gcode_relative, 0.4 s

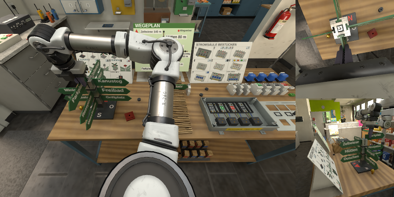R 658 297 1092, 21 0 -98, -1 -100 0, 3. Base. Camera 247 -1 1462, 65 -1 -76, -2 -100 0

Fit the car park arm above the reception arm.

G91 G1 X-0.1 Y0.0 Z-27.4 A0.0 B0.0 C0.0 S0.2
